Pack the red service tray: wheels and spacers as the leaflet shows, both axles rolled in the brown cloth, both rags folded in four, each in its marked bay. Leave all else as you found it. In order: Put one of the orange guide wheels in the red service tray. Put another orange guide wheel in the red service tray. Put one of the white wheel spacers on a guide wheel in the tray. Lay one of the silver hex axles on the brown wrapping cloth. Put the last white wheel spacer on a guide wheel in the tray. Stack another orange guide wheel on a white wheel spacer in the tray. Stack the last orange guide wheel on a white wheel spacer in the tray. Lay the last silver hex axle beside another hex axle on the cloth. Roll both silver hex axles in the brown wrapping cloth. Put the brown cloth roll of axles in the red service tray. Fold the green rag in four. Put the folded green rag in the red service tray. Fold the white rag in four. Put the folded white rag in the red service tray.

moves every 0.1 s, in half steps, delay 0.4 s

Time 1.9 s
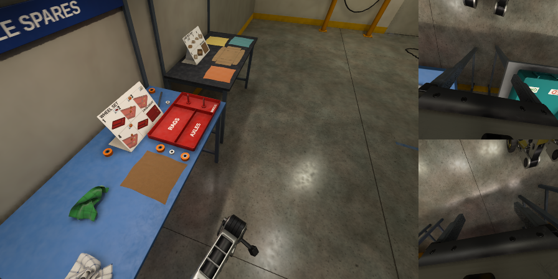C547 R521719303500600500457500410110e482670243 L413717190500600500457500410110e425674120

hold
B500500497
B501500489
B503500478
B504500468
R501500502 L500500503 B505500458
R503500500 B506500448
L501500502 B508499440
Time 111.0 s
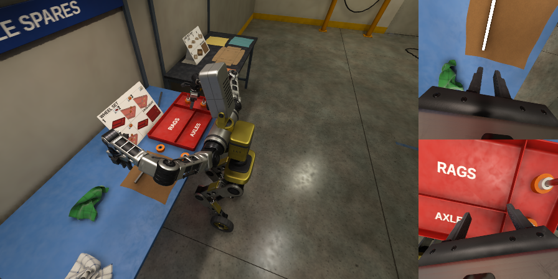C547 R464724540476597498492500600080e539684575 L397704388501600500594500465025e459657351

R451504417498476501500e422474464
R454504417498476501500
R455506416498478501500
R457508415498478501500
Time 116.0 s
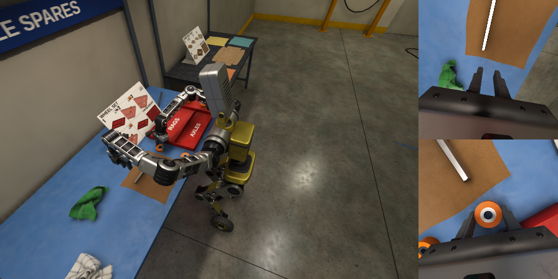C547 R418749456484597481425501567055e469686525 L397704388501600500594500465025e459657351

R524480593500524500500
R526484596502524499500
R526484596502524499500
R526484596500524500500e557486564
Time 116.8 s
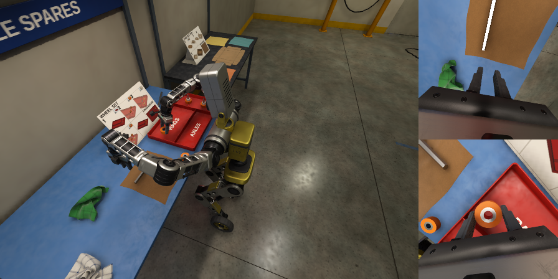C547 R424730480480597485440500580055e482676546 L397704388501600500594500465025e458657351

R526486596501524502500
R526486596502522499500
R528488595502522499500e563504532
R530494595500524500500e563506530
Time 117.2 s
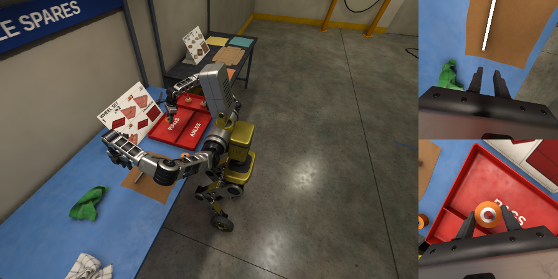C547 R430727501478597489456501590055e496674559 L397704388501600500594499465025e458657351

R530496595500524500500e564512527
R530496595500524500500e560514522
R530496595502522499500
R530494595502522499500
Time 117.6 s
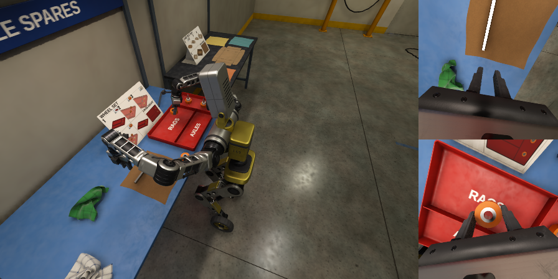C547 R436723525476597494475500597055e510676568 L397704388501600500594499465025e458657351

R532496597500524500500
R532496597500524500500
R530496595500524500500
R529496594502522499500
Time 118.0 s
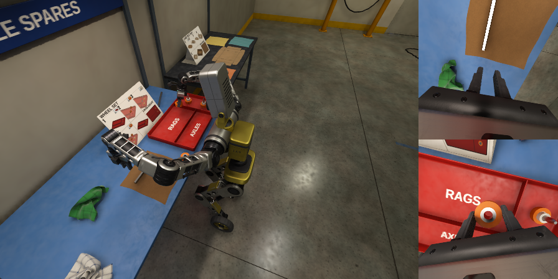C547 R443723546475597498493500600055e523679573 L397704388501600500594499465025e458657351

R530500591502522499500
R527506580500522500500
R517518552501514502500e518504501
R508526524
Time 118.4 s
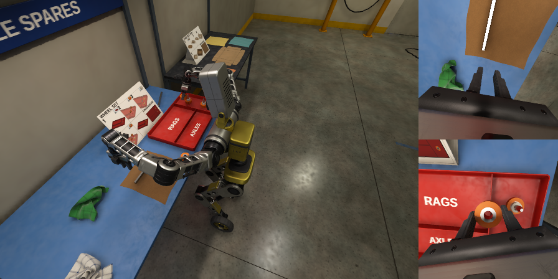C547 R450722567475597502511501599055e533683575 L397704388501600500594500465025e459657351

R502518506
hold
hold
hold
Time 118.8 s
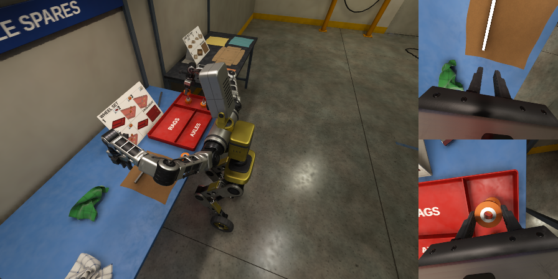C547 R455724584476597506525500597055e539686576 L397704388501600500594500465025e459657351

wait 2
R500504500
R500508500
R502510499
R502510499
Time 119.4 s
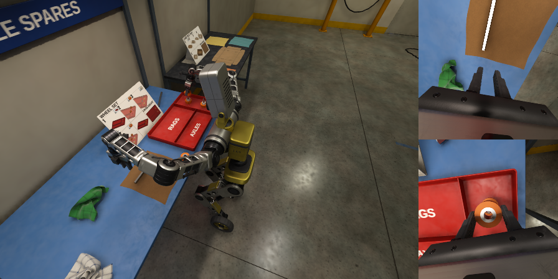C547 R455726585476597506525500597055e539686576 L397704388501600500594500465025e458657351

R500512500
R500512500
R500510500
R500510500
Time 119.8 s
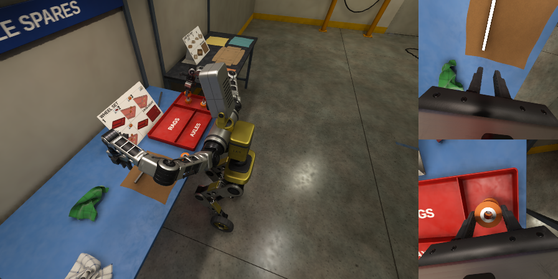C547 R455728585476597506525500597055e540687576 L397704388501600500594500465025e458657351

R500510500
R502510499
R502510499499500498500
R500512500
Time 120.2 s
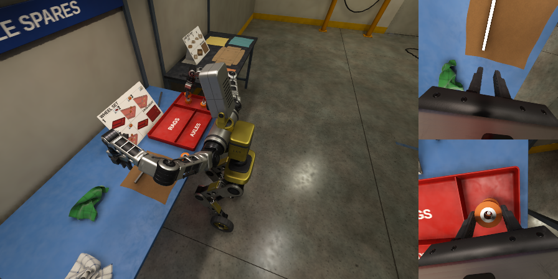C547 R455731585476597506525500597055e540687576 L397704388501600500594500465025e458657351

R500512500
R502510499
R502510499
R502510499
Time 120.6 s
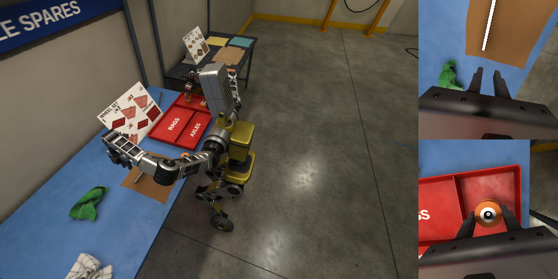C547 R455733585476597506525500597055e540688576 L397704388501600500594500465025e458657351

R502510499
R502510499
R502510499
hold
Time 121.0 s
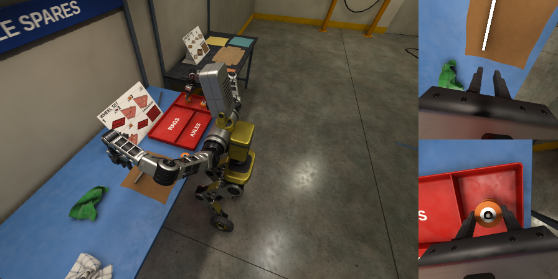C547 R455736585476597506525500597055e540689576 L397704388501600500594500465025e458657351

R500498500
hold
hold
hold
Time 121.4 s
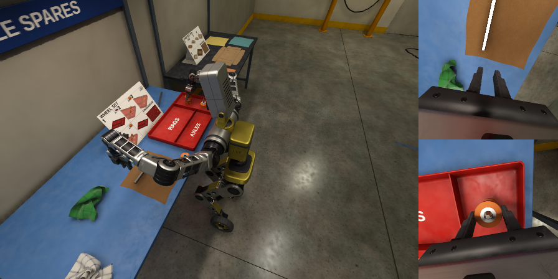C547 R455737585476597506525500597055e541689576 L397704388501600500594500465025e458657351

hold
hold
R502500499500502500526
hold
R500500500500500500500
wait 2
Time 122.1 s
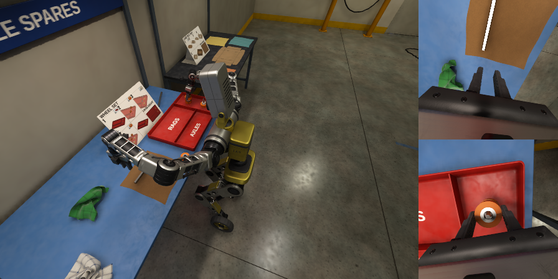C547 R455737585476597506525500597055e540689576 L397704388501600500594500465025e458657351

hold
R500476500
R502452499
R500434490500498500500
R496434475500494500500
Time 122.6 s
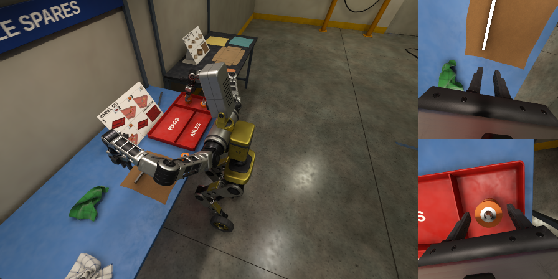C547 R455737584476597506525500597081e540689576 L397704388501600500594500465025e458657351

R494456446500486500500
R492482418500478500500
R491496403500474500500
R492502398500472500500e482484496
